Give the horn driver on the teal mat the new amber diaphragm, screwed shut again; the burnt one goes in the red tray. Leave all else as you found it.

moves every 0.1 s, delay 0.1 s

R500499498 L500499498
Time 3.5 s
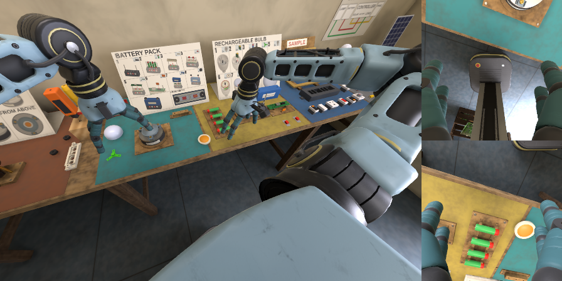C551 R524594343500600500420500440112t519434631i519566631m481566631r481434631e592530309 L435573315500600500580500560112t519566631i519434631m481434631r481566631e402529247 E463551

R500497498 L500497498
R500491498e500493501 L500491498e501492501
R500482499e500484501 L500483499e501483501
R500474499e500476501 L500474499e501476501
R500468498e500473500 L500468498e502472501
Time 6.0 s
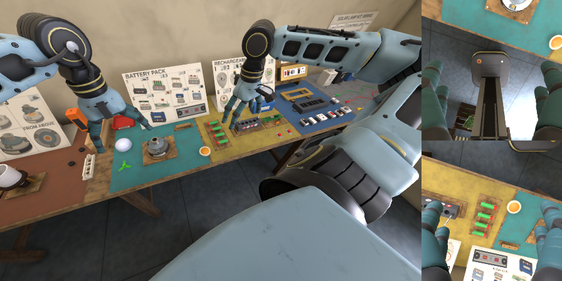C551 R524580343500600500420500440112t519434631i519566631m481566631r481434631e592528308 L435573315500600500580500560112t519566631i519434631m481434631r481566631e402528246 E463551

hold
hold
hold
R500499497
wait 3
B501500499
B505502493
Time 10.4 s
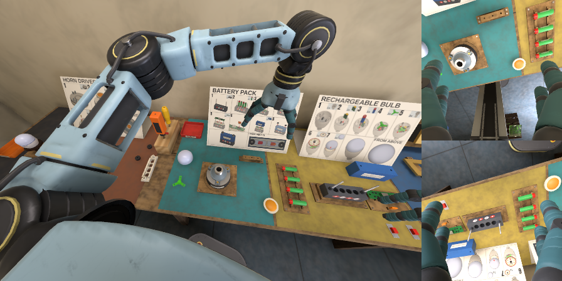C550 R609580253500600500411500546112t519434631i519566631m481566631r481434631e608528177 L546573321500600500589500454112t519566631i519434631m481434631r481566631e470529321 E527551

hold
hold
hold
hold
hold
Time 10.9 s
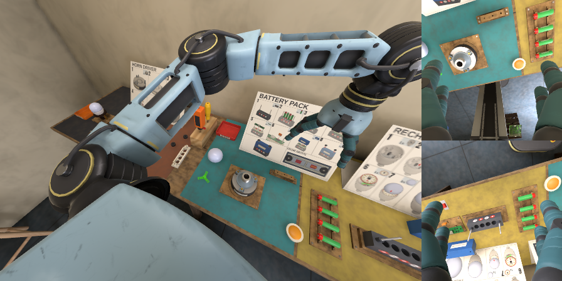C550 R612580224500600500425500567112t519434631i519566631m481566631r481434631e591528150 L567573306500600500574500433112t519566631i519434631m481434631r481566631e493529325 E541550

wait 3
R495500501501500502500
R490501503503500506500
R482502507505500511500e502506499
R474503514510499516500e502509498
R474506526516499516500e505516499
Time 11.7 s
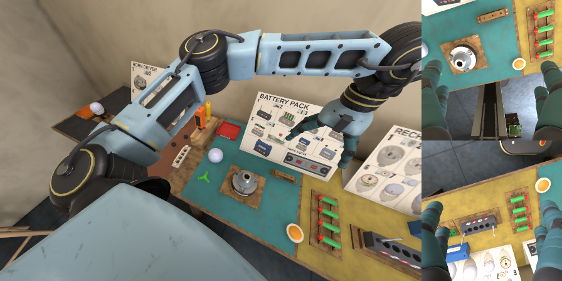C550 R608581226491600504426491567112t519434631i519566631m481566631r481434631e591529150 L567573306500600500574500433112t519566631i519434631m481434631r481566631e494529325 E541550

R488511538522500507500
R508515547526501495500
R523515554529501484500
R528510560533499477500e507524502
R525500567537496472500e507524502
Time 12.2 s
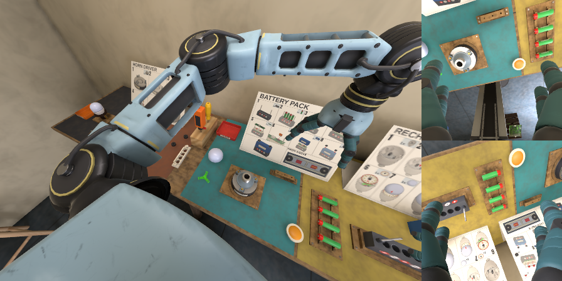C550 R609586244492593536425470559112t519434631i519566631m481566631r481434631e594537150 L567573306500600500574500433112t519566631i519434631m481434631r481566631e494529325 E541550

R515487572542491470500e507523504
R499472575547486469500e508523506
R478458574551479470500e507525508
R452445567554473471500e509526511
R431436551556470480500e508523512
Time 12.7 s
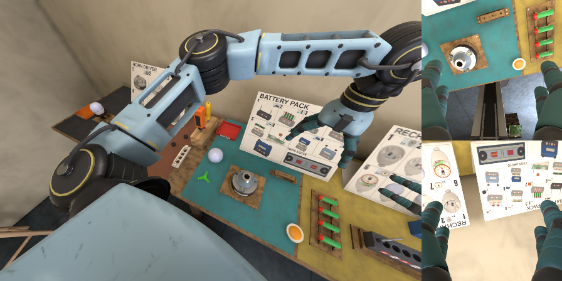C550 R612577276512551585406479526112t519434631i519566631m481566631r481434631e597548153 L567573305500600500574500433112t519566631i519434631m481434631r481566631e493529325 E541550

R423428530556470498500
R419413511556465512500
R410401492555454512500e513525527
R395407472549443502500e516529539
R383433452540434488500e518526549
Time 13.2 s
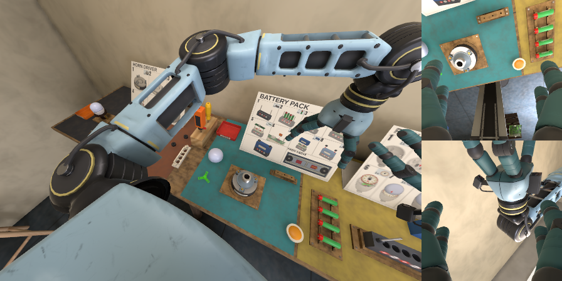C550 R578540286467472590409484462112t519434631i519566631m481566631r481434631e601557159 L567573305500600500574500433112t519566631i519434631m481434631r481566631e494529325 E541550

R383471438527430475500e517520556
R394511432514431463500e516511560
R415545435503437451500e514502561
R443569445494447441500e511494561
R471580459490459433500e508487559
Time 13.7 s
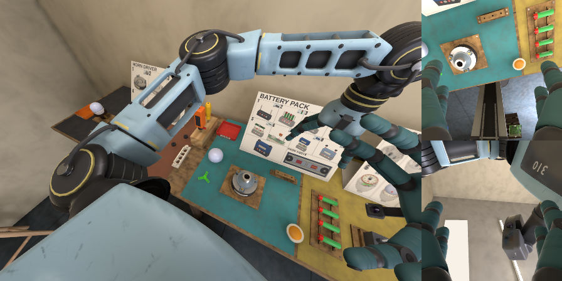C550 R533536259402486512484525405112t519434631i519566631m481566631r481434631e608565180 L567573305500600500574500433112t519566631i519434631m481434631r481566631e494529324 E541550

R495580474492471428500e504480559
R512566488503480428500
R521547498513484433500
R526529506519486440500
R528515511520488447500
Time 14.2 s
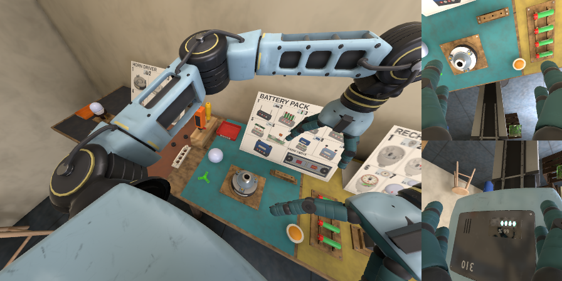C550 R534567249436574479540509409112t519434631i519566631m481566631r481434631e610556202 L567573305500600500574500433112t519566631i519434631m481434631r481566631e494529324 E541550

R528505514519491454500
R525499514517493462500
R521495512514495469500
R515494510511497477500
R509495506507499485500
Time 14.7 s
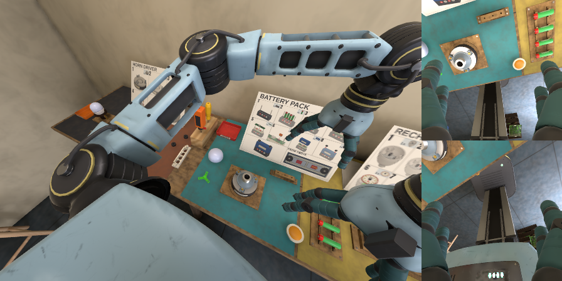C550 R546569255490599495554502416112t519434631i519566631m481566631r481434631e608541213 L567573305500600500574500433112t519566631i519434631m481434631r481566631e494529324 E541550

R504497503
hold
R500499500
hold
hold
L489501508t500489500i500511500m500511500r500489500
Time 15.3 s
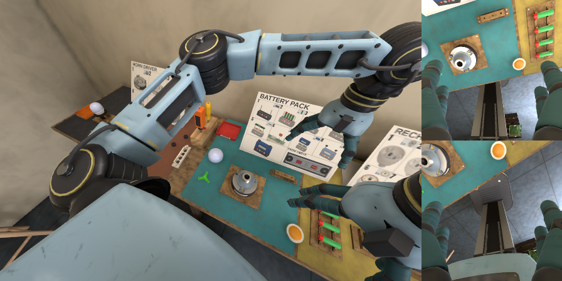C550 R548568257500600500554500416112t519434631i519566631m481566631r481434631e606537214 L567573305500600500574500433112t519566631i519434631m481434631r481566631e494529324 E541550

L478503517500499500500t500488500i500512500m500512500r500488500
L464505529500498500500t500489500i500511500m500511500r500489500
L454506538500496500500t500489500i500511500m500511500r500489500
L448506544500495500500t500489500i500511500m500511500r500489500
L445507546500494500500t500499500i500501500m500501500r500499500
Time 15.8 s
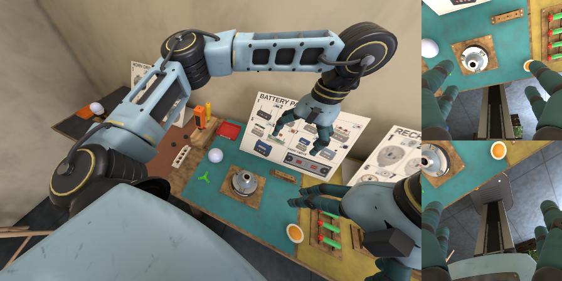C550 R548568257500600500554500416112t519434631i519566631m481566631r481434631e606537214 L555575316500600500576500435084t519550631i519449632m481449632r481551631e483530331 E541550

L445507546500494501500t500492500i500514500m500514500r500486500
L445507546500494501500t500497500i500503500m500503500r500496500
L445507546500494501500i500503499m500503499
L445507546500495501500t500492499i500512499m500512499r500489499e448510504
L445508546500495501500t500500499i500500499m500500499r500500499e450509500
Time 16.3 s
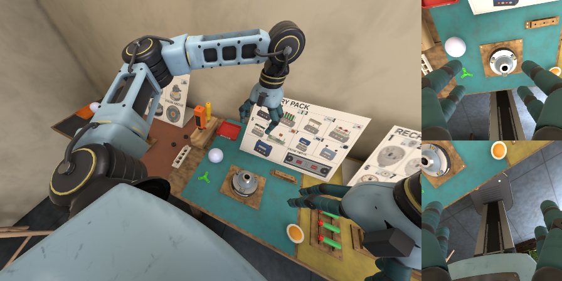C550 R548568257500600500554500416112t519434631i519566631m481566631r481434631e607537214 L533578336501600500582499442069t519543631i519457631m481457631r481543632e459535339 E541550

L445507546500494501500i500498500m500498500e452509497
L445507545500494501500t500504500r500505500e456511495
L445507546501494501500e460511493
L445507546501494501500i500499500m500499500e463509491
L445507546501494501500
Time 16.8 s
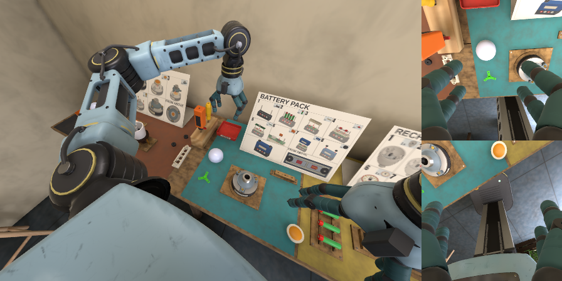C550 R548568257500600500554500416112t519434631i519566631m481566631r481434631e607537214 L510581356501600499586499449069t519543631i519457631m481457631r481542631e438539338 E541550

L447507544501495501500
L450506541501495501500
L460505533
L471503524
L483501513
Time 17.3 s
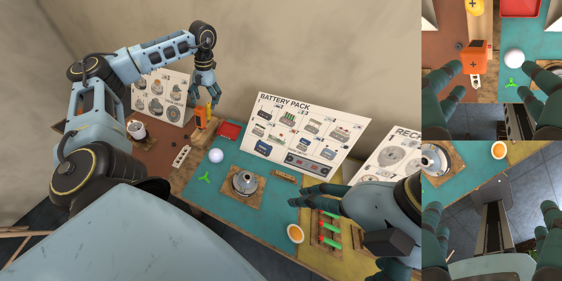C550 R548568257500600500554500416112t519434631i519566631m481566631r481434631e607537214 L490584374500600500589499455069t519543631i519457631m481457631r481543631e426543334 E541550

hold
hold
L500499499500500500500
hold
hold
hold
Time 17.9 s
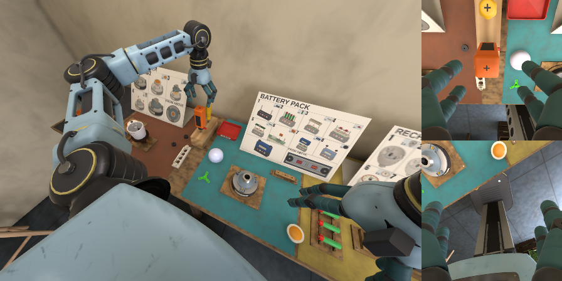C550 R548568257500600500554500416112t519434631i519566631m481566631r481434631e607537214 L487585376500600500589500455069t519543631i519457631m481457631r481543631e425543333 E541550

hold
L500499498
L500498497
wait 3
L497507499t500495500i500505500m500505500r500495500
L494517499
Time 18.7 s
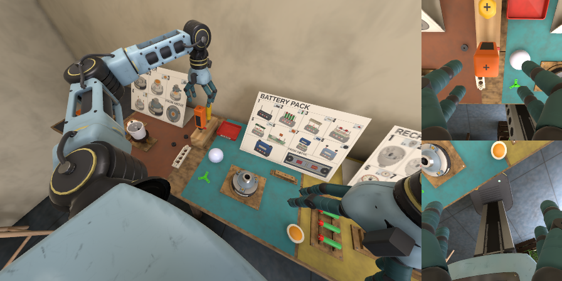C550 R548568257500600500554500416112t519434631i519566631m481566631r481434631e607537214 L487584376500600500589500455069t519543631i519457631m481457631r481543631e425543333 E541550

L493532499501500501500t500495500
L495542499t500495500i500507500m500507500r500493500
L497546499t500487498i500519497m500519497r500481497
L499544499t500495499i500507499m500507499r500493499
L499535499t500485497i500521495m500521495r500479495
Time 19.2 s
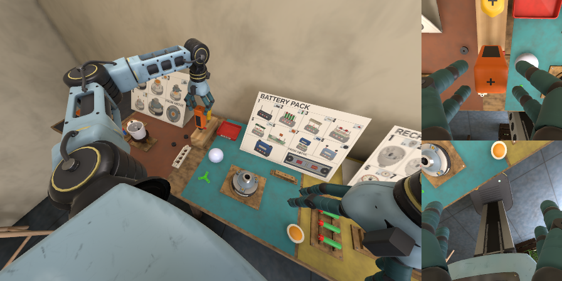C550 R548568257500600500554500416112t519434631i519566631m481566631r481434631e607537214 L485598376499600500589501455050t519533631i519467631m481467631r481532631e422546332 E541550

L499526498t500497501i500498501m500498501r500502501
L499515498t500500502i500501501m500502501r500498501
Lt500489498i500520495m500520495r500480495
Lt500477491i500538483m500538483r500462483
Lt500471487i500544476m500543476r500455475
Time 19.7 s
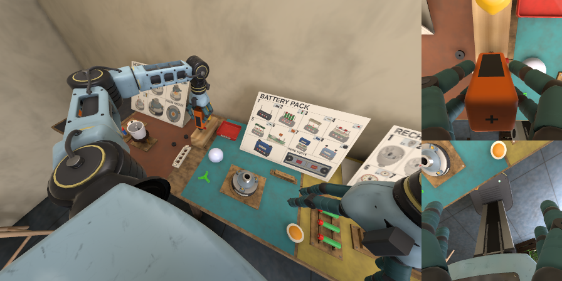C550 R548568257500600500554500416112t519434631i519566631m481566631r481434631e607537215 L484608376499600500589501455037t519527631i519474631m481474631r481527631e422549333 E541550

Lt500473488
hold
L501497499t499475489
L501495499
L501494499
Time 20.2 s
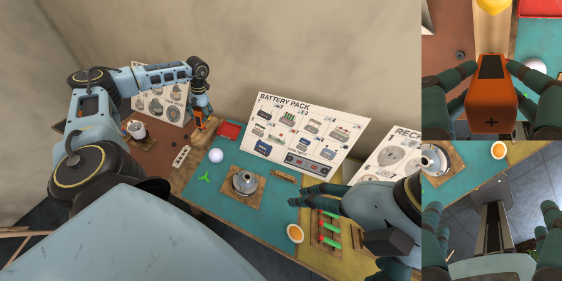C550 R548568257500600500554500416112t519434631i519566631m481566631r481434631e607537214 L484608376499600500590501455032t519524629i519476630m481475630r481526630e422549332 E541550

Lt500477491i500538480m500539480r500459479
Lt500475489i500541476m500542476r500456475
L500497498
hold
hold
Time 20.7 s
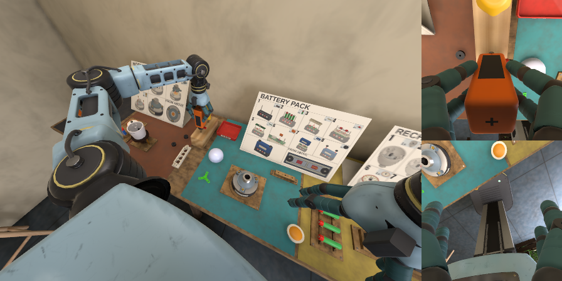C550 R548568257500600500554500416112t519434631i519566631m481566631r481434631e607537214 L485607376499600500589501455032t520524629i519476630m481475630r481526630e422548332 E541550

R502508507501500500500t500512500i500488500m500488500r500512500e500498499 L500486499
R505517515503500501500e501499496 L500472499
R509527524508500505500t500511500i500489500m500489500r500511500e505509488 L501454498500501500500
R511534529514500509500t500511499i500490499m500490499r500510499 L502443497500502500500
R512538532518499512500t500511500i500489500m500489500r500511500 L507442492500504500500
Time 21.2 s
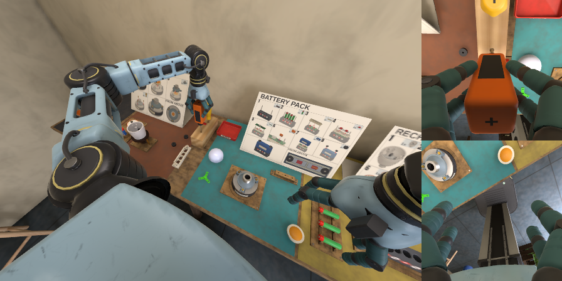C550 R550574263497600504554505416091t519447631i519554631m481554631r481446631e608538212 L485598376499600500589501455032t520524629i519476630m481475630r481526630e422547332 E541550

R513538533521500512500t500511500i500489500m500489500r500511500e509541472 L514449484500507500500e510485504
R513538534522500513500t500512500i500488500m500488500r500512500 L525463471500510500500
R512539534522500513500t500512500i500489500m500489500r500511500 L536475460500511500500
R512539534522500513500t500510500i500489500m500489500r500511500 L543485452500512501500
R512539533521500512500t500505500i500495500m500495500r500505500 L547492449499513501500
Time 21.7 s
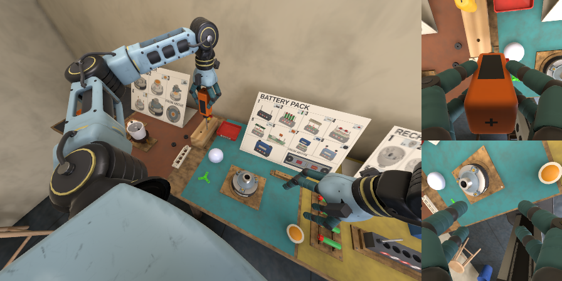C550 R555591279478592532550539423056t519466631i519538631m481538631r481462631e611554202 L494581366499600501583501445032t520524629i519476630m481475630r481526630e426542333 E541550

R512539533520500512500t500503500i500495500m500495500r500505500 L548496447499513501500
R512538533518501511500t500504499i500495499m500495499r500505499 L549499446499513500500e535491510
R510532527513501507500t500512497i500482496m500482496r500518496 L549499446499513500500e538490509
R508524520508501503500t500504499i500494499m500494499r500506499 L548499446499513500500t499476490r501456475e542490508
R504514511t500496501i500502501m500502501r500498501 L548499446499513500500e545489506
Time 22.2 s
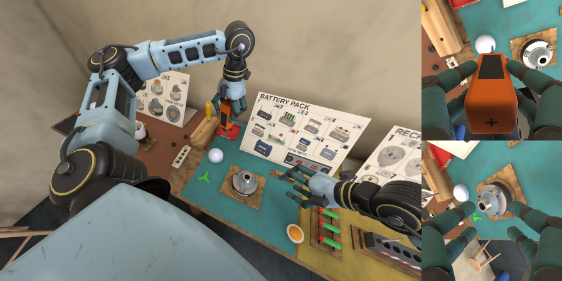C550 R559606293465578552543562435032t519476630i519524630m481524630r481476630e609566195 L514580345498600500571502430032t520524629i519476630m481475630r481526630e438539337 E541550

L548499446499513499500e550489503
R500502501 L548501446499513499500
L547503447499512500500
Rr500499500 L545508449499511500500
L541512454499508500500
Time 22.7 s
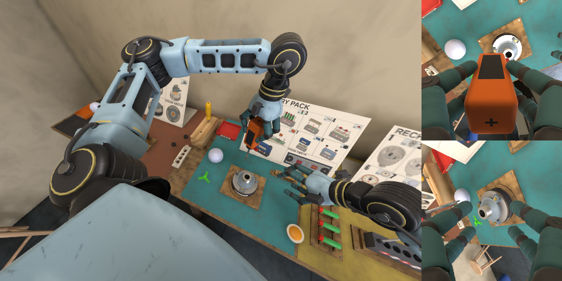C550 R560609296466577554542564436043t519470631i519529631m481529631r481470631e609568195 L534581323498600500557501418032t519524629i519476630m481475630r481526630e459534339 E541550

L530516465499505499500
L518518477
L508513489
hold
Lt499476491i501541477m501543476r501456475
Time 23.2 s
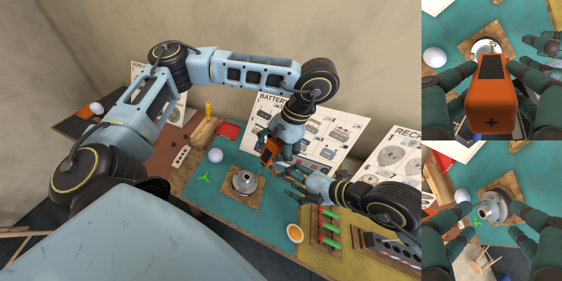C550 R560609296466577554542564436044t519470631i519529631m481529631r481470631e608568196 L544587312498600499552501415032t519524629i519476630m481475630r481526630e473536337 E541550

hold
Li501541476m501543475r501456475
L499499499
Li501541476m501542475r501456475
Li501541477m501542476r501456475
L498499500i501541477m501542476r501456475
Li501541477m501542476r501456475
L498499500i501541477m501542476r501456475
L498499499i501541477m501542476r501456475
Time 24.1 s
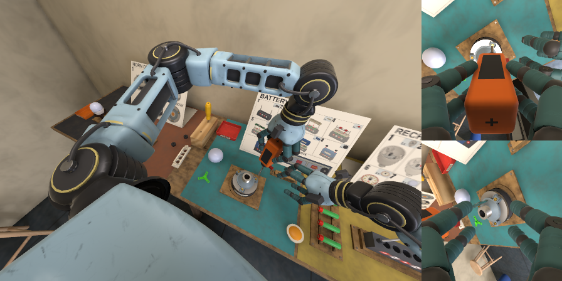C550 R560609296466577554542564436044t519470631i519529631m481529631r481470631e608568195 L544588312498600499552500415032t519524629i519476630m481475630r481526630e473536337 E541550

Li501541477m501542476r501456475
Li501541477m501543476r501456475
Li501541477m501543476r501456475
R497499502 Li501541477m501543476r501456475
R493499508 Li501541477m501542476r501456475
R490499512 Li501541477m501542476r501456475
R490500514 Li501541477m501542476r501456475
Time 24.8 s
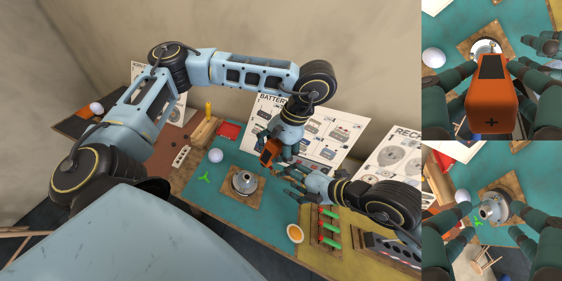C550 R559608297465577554542564436044t519470631i519529631m481529631r481470631e608568197 L544588312498600499552500415032t519524629i519476630m481475630r481526630e473536337 E541550

R490500512 Li501541477m501543476r501456475
R492500510 Li501541477m501543476r501456475
R493499507 Li501541477m501543476r501456475
Rr500497500 Li501541477m501543476r501456475
Li501541476m501543475r501456475
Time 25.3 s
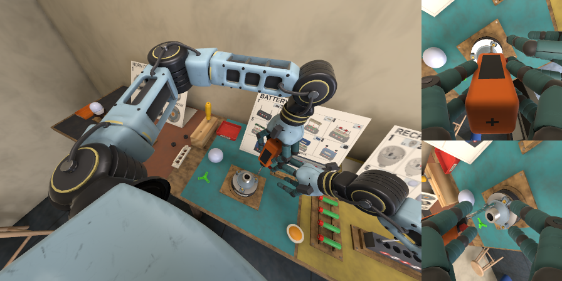C550 R556609302465577554542564436044t519470631i519529631m481529631r481473631e607570203 L544588312498600499552501415032t519524629i519476630m481475630r481526630e473536337 E541550

Li502541477m501542476r501456475
R500499498 Li502541477m502542476r501456475
R501499496 Li502541476m502543475r502456475
R503500493 Li502541476m502543475r502456475
R505500490 Li502541477m502542475r502456475
